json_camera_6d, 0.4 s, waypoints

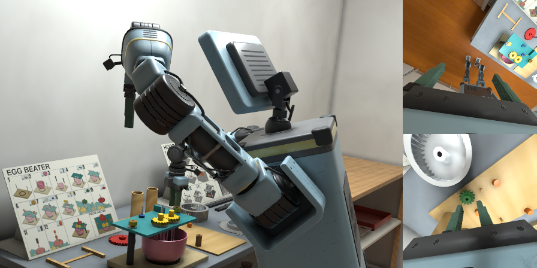R -106 278 2271, -8 98 16, 54 18 -83, 32. L -159 -35 1450, -9 98 16, 26 -13 96, 110. Base. Camera 1544, 9 -98 -16
{"right": {"position": [-0.106, 0.278, 2.271], "rotation": [0.841, -0.017, 0.541, 0.535, 0.180, -0.825], "gripper": 0.032}, "left": {"position": [-0.159, -0.035, 1.450], "rotation": [-0.961, -0.130, 0.243, 0.260, -0.132, 0.957], "gripper": 0.110}, "base": [0.000, 0.000, 0.000]}

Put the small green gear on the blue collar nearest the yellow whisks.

{"right": {"position": [-0.108, 0.291, 2.281], "rotation": [0.854, -0.005, 0.521, 0.513, 0.184, -0.839], "gripper": 0.032}, "left": {"position": [-0.158, -0.035, 1.449], "rotation": [-0.961, -0.129, 0.244, 0.260, -0.132, 0.957], "gripper": 0.110}, "base": [0.000, 0.000, 0.000]}
